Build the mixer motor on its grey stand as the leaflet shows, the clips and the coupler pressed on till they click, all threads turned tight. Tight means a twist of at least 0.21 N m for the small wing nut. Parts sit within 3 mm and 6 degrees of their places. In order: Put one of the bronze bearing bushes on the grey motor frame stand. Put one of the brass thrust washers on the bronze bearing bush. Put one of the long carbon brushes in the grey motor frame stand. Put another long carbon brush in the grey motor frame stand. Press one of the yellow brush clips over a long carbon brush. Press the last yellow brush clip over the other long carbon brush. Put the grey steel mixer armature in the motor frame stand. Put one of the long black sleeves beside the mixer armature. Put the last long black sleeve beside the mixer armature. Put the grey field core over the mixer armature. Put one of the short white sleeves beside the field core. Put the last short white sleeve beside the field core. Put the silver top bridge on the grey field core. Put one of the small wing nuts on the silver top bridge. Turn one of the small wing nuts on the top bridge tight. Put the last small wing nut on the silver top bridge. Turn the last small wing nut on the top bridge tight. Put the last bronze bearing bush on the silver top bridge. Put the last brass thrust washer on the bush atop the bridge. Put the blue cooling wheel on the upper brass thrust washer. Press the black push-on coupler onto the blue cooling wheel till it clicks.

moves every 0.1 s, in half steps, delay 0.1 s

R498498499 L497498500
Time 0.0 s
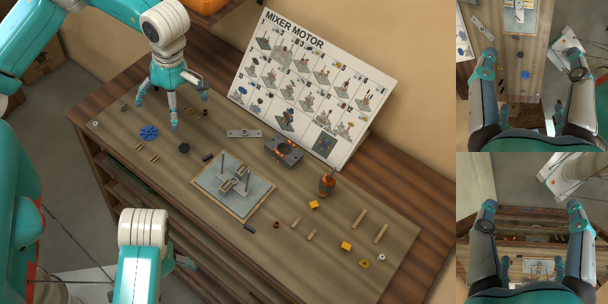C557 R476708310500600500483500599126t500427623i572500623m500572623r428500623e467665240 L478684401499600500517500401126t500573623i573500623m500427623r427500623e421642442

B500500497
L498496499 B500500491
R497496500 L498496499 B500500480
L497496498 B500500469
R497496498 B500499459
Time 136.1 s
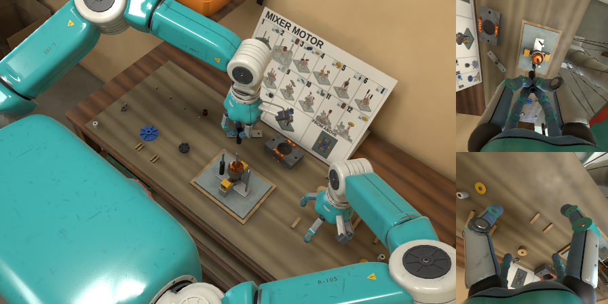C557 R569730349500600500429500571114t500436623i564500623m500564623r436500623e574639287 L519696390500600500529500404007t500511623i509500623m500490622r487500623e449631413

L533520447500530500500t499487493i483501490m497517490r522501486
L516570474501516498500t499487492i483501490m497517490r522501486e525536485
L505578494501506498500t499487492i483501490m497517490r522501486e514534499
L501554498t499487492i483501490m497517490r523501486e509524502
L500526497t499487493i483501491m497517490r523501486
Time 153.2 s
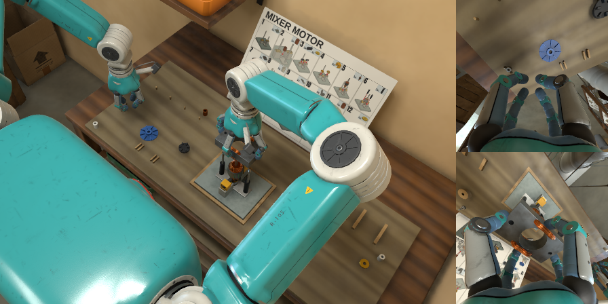C557 R518705386500600500423500563095t500446623i534500622m500555623r469500622e551627327 L443730435500600500591500458021t500517623i517500623m500483623r483500623e384634439

R497512497i455502472r543502472
R498516499i455502472r543502472
R498520499i455502472r543502472
R498524499i455503472r543502472
R498524499i455503472r543503472
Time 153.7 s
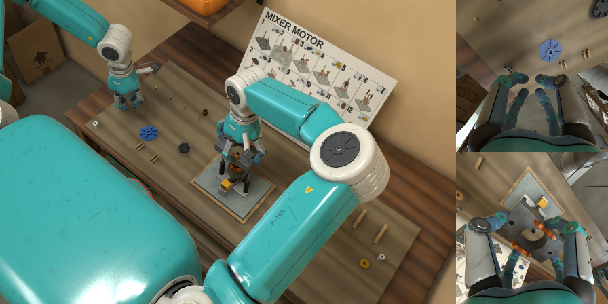C557 R518711386500600500423500563095t500446623i534500622m500555623r469500622e551630328 L443730435500600500591500458021t500517623i517500623m500483623r483500623e384634439

R498518496i455503472r543503472
Ri455503472r543503472
Ri455503472r543503472
Ri455503472r543503472
R498492499i455503473r543503473
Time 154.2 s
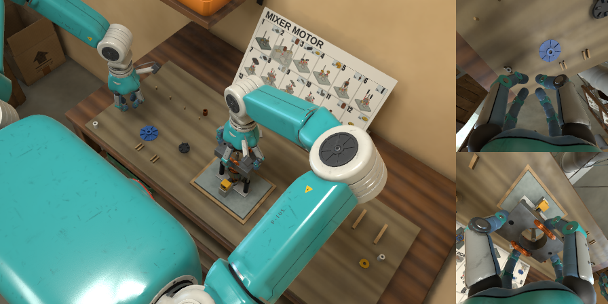C557 R518716386500600500423500563095t500446623i534500622m500555623r469500622e552632329 L443730435500600500591500458021t500517623i517500623m500483623r483500623e384634439

Ri455503472r543503472
Ri455503472r543503472
Ri455503472r543503472
Ri455503472r543503472
Ri455503472m500446482r543503472
Ri455503472r543503472
Ri455503472r543503472
Ri455503472r543503472
R495494496503500500500i455503472r543503472
R495498496i455503472r543503472e496496502
R497500497501500498500i455503472r543503472e495496503
R498500499i455503472r543503472e496500505
R498504499i455503472r543503472e499504504
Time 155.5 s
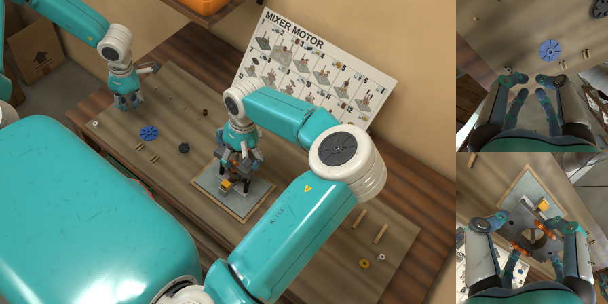C557 R518717386501600501422500563095t500446623i534500622m500555623r469500622e551632329 L443730435500600500591500458021t500517623i517500623m500483623r483500623e384634439

R498504499t500540490i455503473r543503473e500504503
Ri455503473r543503473e499502502
R498494499i455503473r543503473
Ri455503473r543503473
Ri455504473r543503473
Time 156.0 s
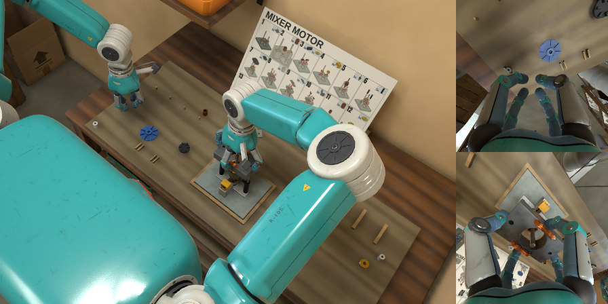C557 R518718386501600501422500563095t500446622i534500622m500555623r469500622e551633330 L443730435500600500591500458021t500517623i517500623m500483623r483500623e384634439

R498496499i455504473r543504473
R498504499i455504473r543504473
R498514499i455504473r543504473
R498520499i455504473r543504473
R498522499i455504473m500445482r543504473
R500522497i455504473r543504473
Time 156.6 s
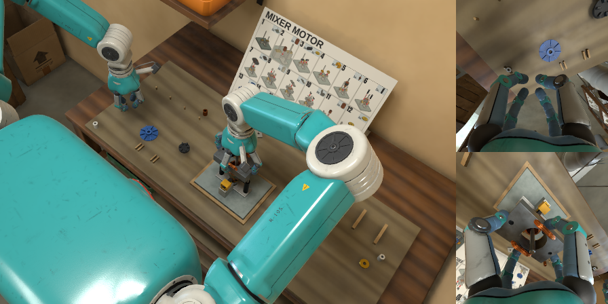C557 R517722386501600501422500563095t500446622i534500622m500555623r469500622e551635331 L443730435500600500591500458021t500517623i517500623m500483623r483500623e384634439

R500516497i455504473r543504473
Ri455504473r543504473
Ri455504473r543504473
R498492499t500540491i455504473r543504473
Ri455504473r543504473
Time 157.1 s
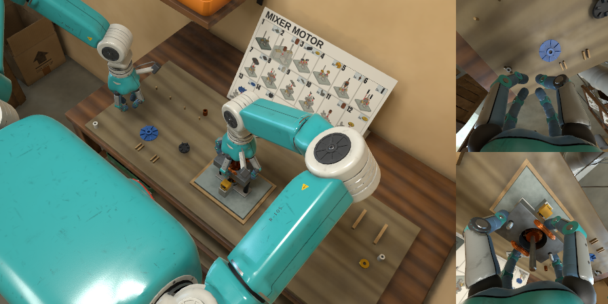C557 R518727386501600501422500563095t500446623i534500622m500555623r470500622e551638332 L443730435500600500591500458021t500517623i517500623m500483623r483500623e384634439

R498498499i455504473r543504473
R498506499i455504473r543504473
R498512499i455504473r543504473e496508507
R498514499i455504473m500445481r543504473e496508507
R498510499i455504473r543504473e498508506
R498504499i455504473r543504473e497502503
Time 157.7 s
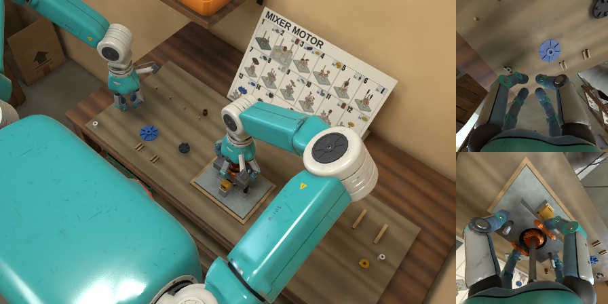C557 R517730386501600501422500563095t500446623i534500622m500555623r470500622e551639333 L443730435500600500591500458021t500517623i517500623m500483623r483500623e384634439

R500500500t500539491i455504473r543504473
Ri455504473r543504473
Ri455504473r543504473
Ri455504473r543504473
Ri455504473r543504473
R498494499i455504473r543504473
Ri455504473r543504473
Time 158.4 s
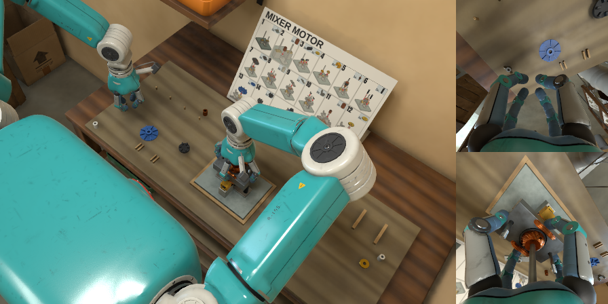C557 R518732386501600501422500563095t500446623i534500622m500554623r470500622e551640334 L443730435500600500591500458021t500517623i517500623m500483623r483500623e384634439

Ri455504473r543504473
Ri455504473r543504473
Ri455504473r543504473
Ri455504473r543504473
Ri455504473r543504473
Ri455504473r543504473
R498498499t500528496i465502484m500458491r533502484 L494500498500496500500t500504500i504500500m500496500r496500500
Rt500508500i489501497m500487500r511501497 L478510498500482500500
Rt500499500i501500500m500501500r499500500 L457522496500466500500i503500500m500497500e460520501
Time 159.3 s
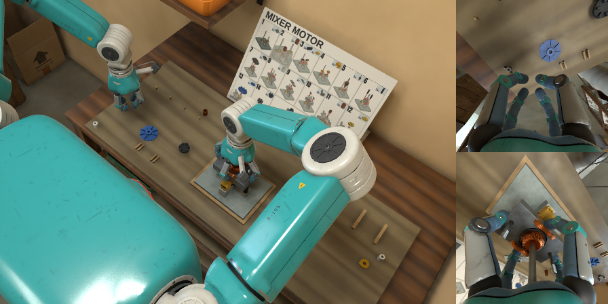C557 R517732386501600501422500563095t500446622i534500622m500555623r469500622e551640334 L442730435500600500591500459022t500518623i518500623m500482623r483500623e384634439

Rt500498500i502500500m500502500r498500500 L436532496501448498500e439532499
Rt500497500i503500500m500503500r497500500 L420540497500434500500e430534494
Rt500497500i504500500m500504500r496500500 L416544496500430500500e426538489
R500492497t500490500i523500500m500512500r477500500 L420544494500434500500
R500470497t500489500i526500500m500514500r470500500 L437532495500448500500
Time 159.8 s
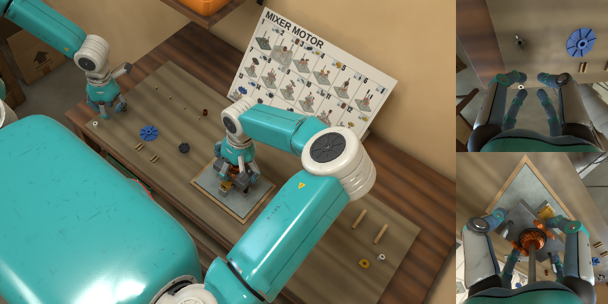C557 R517732386501600501422500563103t500442622i538500623m500558623r466500623e551640334 L426740434500600500600500507028t500521623i521500623m500479623r479500623e368642438

R501444493t500494501m500509500r475500500 L458520497500464500500
R509426474499496502500t500501501m500501500 L478508498500482500500
R518424453499494502500t500504501i504500500m500495500e524452445
R531454424499492502500t500503500m500493500e534458430
R543486406497488500500
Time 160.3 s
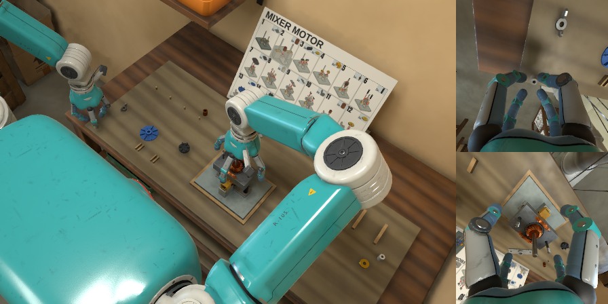C557 R519718381500600501421500561120t500435623i563500623m500568623r437500624e554632326 L416745434500600500594500535028t500521623i521500623m500479623r479500623e360645435

R562504409498488499500m500498500
R581512424500488500500
R592518444500488500500e542518423
R601522459498488499500e536522431
R604522464498488499500e529524436
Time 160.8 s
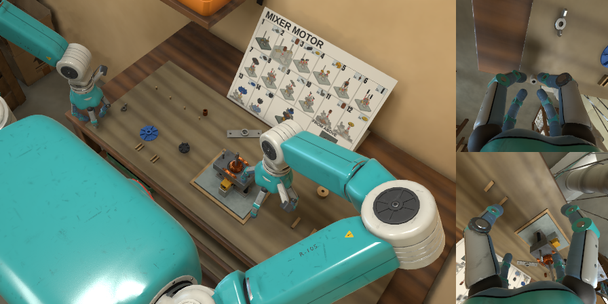C557 R538719360500600501415500552114t500436623i564500623m500564623r437500623e567630303 L416745433500600500594500535028t500521623i521500623m500479623r479500623e360645435

R606522465500488500500e525524438
R606522465500490500500e520524447
R596522468500490500500
R566526476500492500500
R533528488
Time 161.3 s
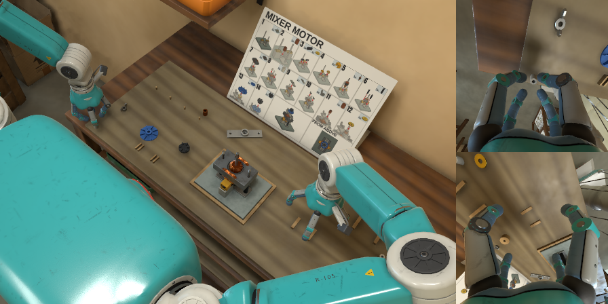C557 R565726351500600500410500543114t500436623i564500623m500564623r437500623e573637288 L416745433500600500594500535028t500521623i521500623m500479623r479500623e360645435

R513518497500498497500
hold
L498498499
hold
hold
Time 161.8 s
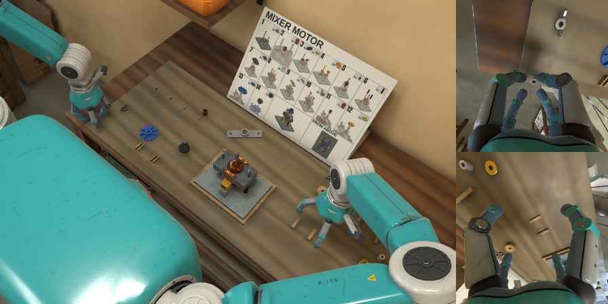C557 R570730349500600500409500541114t500436623i564500623m500564623r437500623e574640287 L416745433500600500594500535028t500521623i521500623m500479623r479500623e360645435

hold
L500498500
hold
hold
L498498499
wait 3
L499512492
L499524486
L497532487
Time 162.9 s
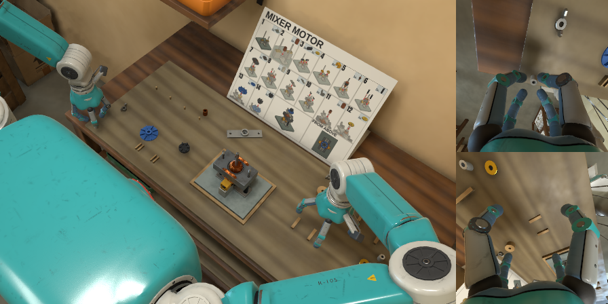C557 R570730349500600500409500541114t500436623i564500623m500564623r437500623e574640287 L416747433500600500594500535028t500521623i521500623m500479623r479500623e361646436

L498530493e505526509
L498518496
hold
L501498498
hold
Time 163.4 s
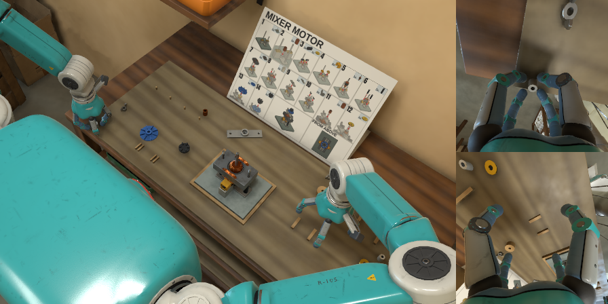C557 R570730350500600500409500541114t500436623i564500623m500564623r437500623e574640287 L415753431500600500594500535028t500521623i521500623m500479623r479500623e363650438

Lt500495500i496500500m500504500r504500500
Li495500500
Lt500494500i495500500m500504500r505500500
Lt500494500i494500500m500505500r505500500
Lt500495500i494500500m500505500r505500500
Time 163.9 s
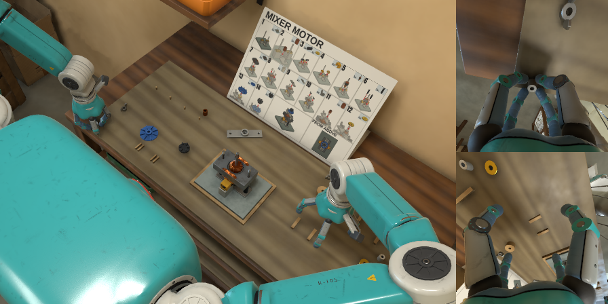C557 R570730349500600500409500541114t500436623i564500623m500564623r437500623e574640287 L416753431500600500594500535020t500516623i517500623m500483623r483500623e363650438

Lt500494500i494500500m500505500r505500500
Lt500494500i494500500m500505500r505500500
Lt500498500m500501500r505500500
Lt500496498i495500497m500505498r504500498
Lt500491494i487500492m500512493r511500493
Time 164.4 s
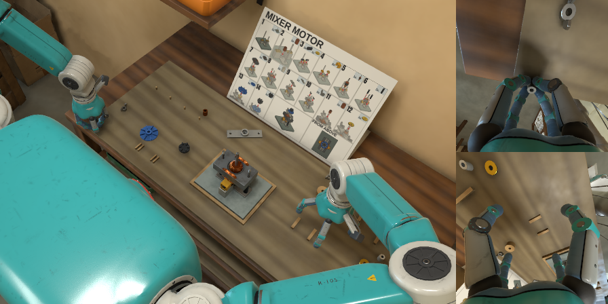C557 R570730349500600500409500541114t500436623i564500623m500564623r437500623e574640287 L416753431500600500594500535010t500510625i511500625m500487624r488500624e363650438

Lt500486491i481500487m500519488r518500488
L498498499t500486491i480500487m500520487r519500488
hold
Lt500487492m500519489
hold
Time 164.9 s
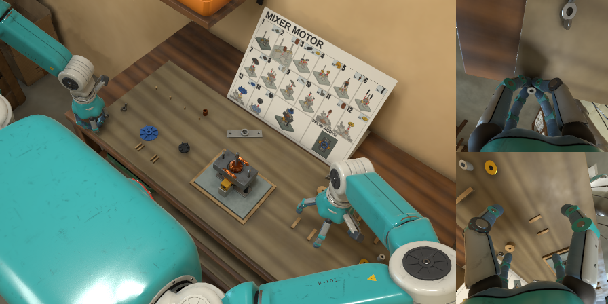C557 R570730349500600500409500541114t500436623i564500623m500564623r437500623e574640287 L416753431500600500594500535007t500509623i510500623m500488622r489500622e363650438

hold
L498474499
L503448497500496500500
L526436487500486500500
L553436476500476500500
L578450468500470500500
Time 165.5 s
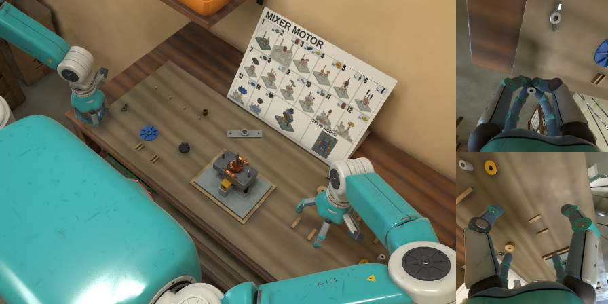C557 R570730349501600500409501541114t500436623i564500623m500564623r437500623e574640287 L419743430500600500591500541007t500509623i510500623m500488623r489500622e361647436

L590466463500464500500e590488529
L594474461500462500500e604488528
L594472461500462500500
L593472460500462500500
L591474458500462500500
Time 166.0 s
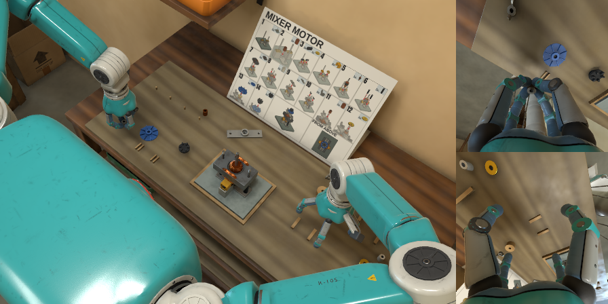C557 R570730349501600500409500541114t500436623i564500623m500564623r437500623e574640287 L444734420500600500573500569007t500509623i510500623m500488623r489500622e383643442

L593474460498462499500e602492496
L594472461498462499500
L591472461500462497500
L593472460501462498500
L593474460500462500500
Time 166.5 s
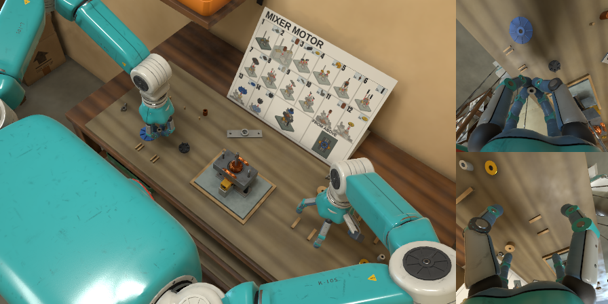C557 R570730349501600500409500541114t500436623i564500623m500564623r437500623e574640287 L469728410500600500544500590007t500509623i510500623m500488623r489500622e410641441

L593474460500462500500
L591474461498462499500e585492459
L593472460498462499500e581492455
L593472460500462500500
L589474461500464500500
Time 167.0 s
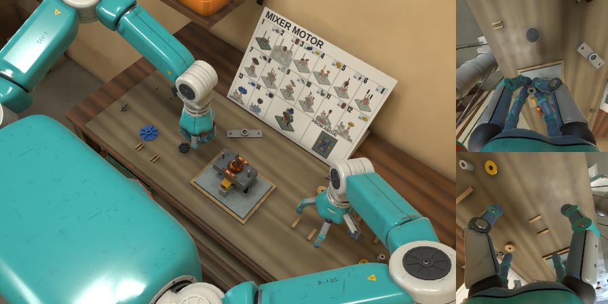C557 R570730349501600500409500541114t500436623i564500623m500564623r437500623e574640287 L494721400499600500510500600007t500509623i510500623m500488623r489500622e433640431

L569480469501470498500
L546484478500480497500
L523490488498490499500
hold
L500498500
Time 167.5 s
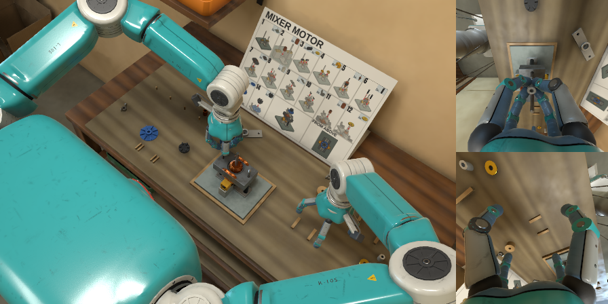C557 R570730349500600500409500541114t500436623i564500623m500564623r437500623e574640287 L508718394500600499490500599007t500509623i510500623m500488623r489500622e446641422

L499498502501500498500
hold
L498496499
hold
hold
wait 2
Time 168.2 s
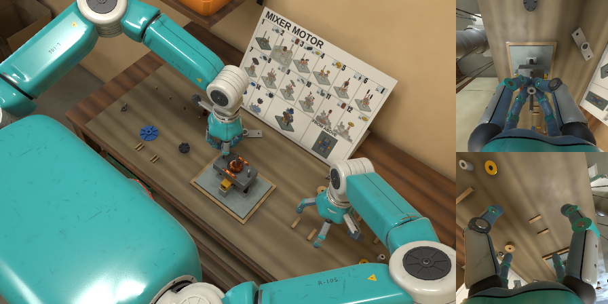C557 R570730349500600500409500541114t500436623i564500623m500564623r437500623e574640287 L508718394500600500490500599007t500509623i510500623m500488623r489500622e446641422

hold
L497500497
L496502499
L496504499
L498506499
L498508499i481499488r519499488
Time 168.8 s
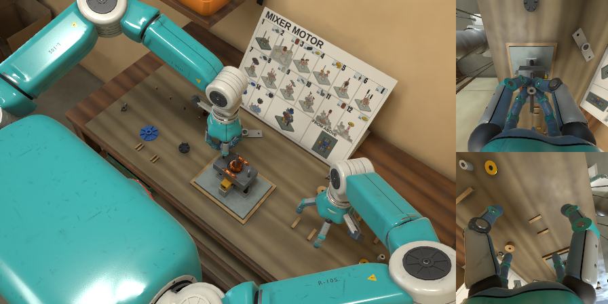C557 R570730349500600500409500541114t500436623i564500623m500564623r437500623e574640287 L508719394500600500490500599007t500509623i510500623m500488623r489500622e446641422

L498508499
L498504499
Li481499489r518499489
hold
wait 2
Li481499488r518499489
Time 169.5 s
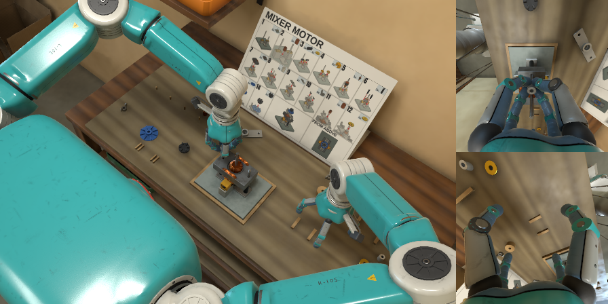C557 R570730349500600500409500541114t500436623i564500623m500564623r437500623e574640287 L508720394500600500490500599007t500509623i510500623m500488623r489500622e446642422

hold
hold
L498496499
L498490499
L500490497
L501492496
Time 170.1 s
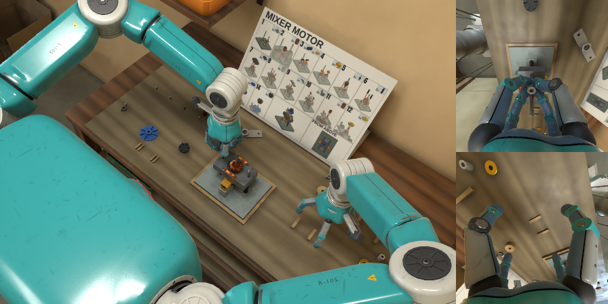C557 R570730350500600500409500541114t500436623i564500623m500564623r437500623e574640287 L508719394500600500490500599007t500509623i510500623m500488623r489500622e446641422

L501496496
L500500497i481499488r518499489
L498504499i481499488r518499489
L498508499i481499488m499519488r518499489
Li481499488r518499489
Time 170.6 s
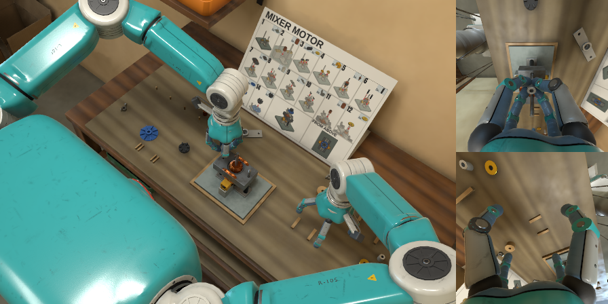C557 R570730350500600500409500541114t500436623i564500623m500564623r437500623e574640287 L508720394500600500490500599007t500509623i510500623m500488623r489500622e446642422

Li481499488r518499489
Li481499488r518499489
Li481499488r518499489
L498500499i481499488r518499489
L498510499i481499488r518499489
L498522499i481499488r518499489
L500528500i481499488r518499489
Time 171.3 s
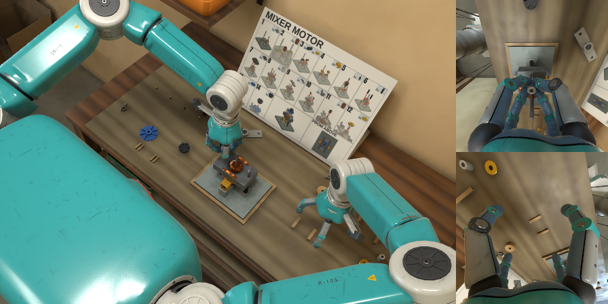C557 R570730349500600500409500541114t500436623i564500623m500564623r437500623e574640287 L508722394500600500490500599007t500509623i510500623m500488622r489500622e447643422

L500528500i481498488r518499489
L498518499i481498488r518498489
L498508499i481498488r518498489
Li481498488r518498489
Li481498488r518498489
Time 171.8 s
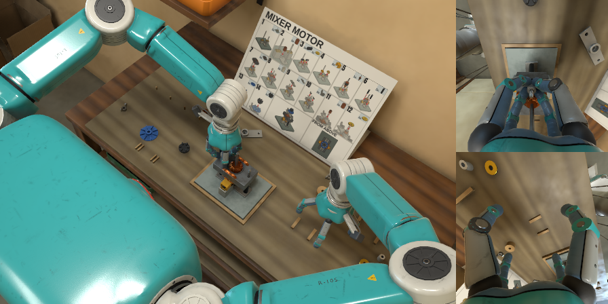C557 R570730349500600500409500541114t500436623i564500623m500564623r437500623e574640287 L508728394500600500490500599007t500509623i510500623m500488622r489500622e448646422

Li481498488r518498489
Li481498488r518498489
Lt500490495i485499492m500515492r514499493
Lt500497499i495500498m500505498r505500498
Lt500501500i501500500m500499500r499500500
Lt500502500i502500500m500498500r498500500
Lt500503499i503500499m500497499r497500499
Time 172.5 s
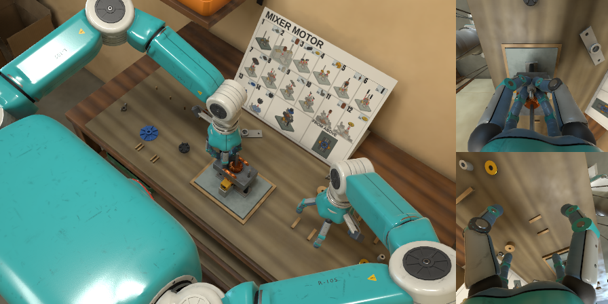C557 R570730349500600500409500541114t500436623i564500623m500564623r437500623e574640287 L508728394500600500490500599009t500510624i511500624m500487623r488500623e448646422

Lt500504499i504500499m500496499r496500499
Lt500513500i512500500m500488500r488500500
Lt500520500i520500500m500480501r480500501
Lt500521500i521500500m500480501r480500501
Lm500487500
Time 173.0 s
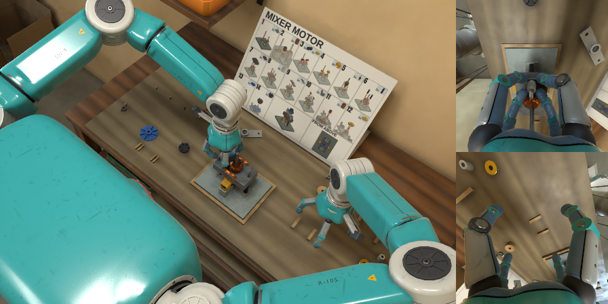C557 R570730349500600500409500541114t500436623i564500623m500564623r437500623e574640287 L508728394500600500490500599032t500523623i521500623m500477623r478500623e448646422

L498498499
Lm500495500r494500500
Lm500495500r494500500
Lm500495501r494500501
L500494497m500494501r494500501
L500476497r493500501
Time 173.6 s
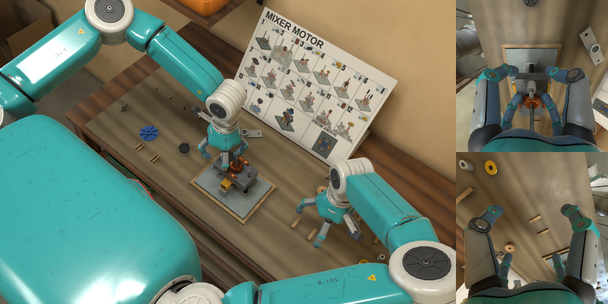C557 R570730349500600500409500541114t500436623i564500623m500564623r437500623e574640287 L508728394500600500490500599057t500537623i536500623m500466622r466500622e448646422

L497454500502502501500m500494501
L483440514502510501500m500499500r499500500
L463442529500520500500m500502500r502500500
L444474550500532500500r503500500
L432508561500540500500
